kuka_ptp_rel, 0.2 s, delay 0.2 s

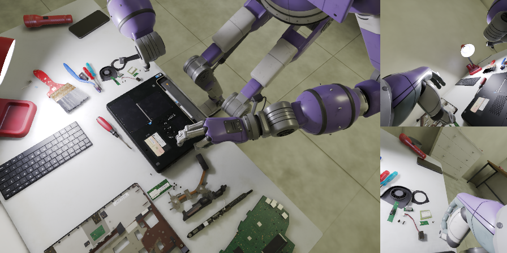R joints 87 38 -101 106 -123 102 16, 321 -202 20, -2 3 -100, -45 -89 -2, 0, tips 18 39 106, 19 53 108, 6 45 64, -10 42 58. L joints 7 42 -10 124 33 -6 -5, 427 163 150, 53 -30 -79, -69 39 -61, 71, tips 15 -4 125, 24 -89 126, 7 -90 125, -10 -40 66. Torso joints 227. Base. Camera 655 340 788, -35 -30 -89, -76 65 8

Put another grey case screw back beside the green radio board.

R: PTP_REL {A1 -1.59, A2 2.11, A3 4.47, A4 -2.43, A5 6.18, A6 -2.74, A7 3.41}
L: GRIP(70.4)
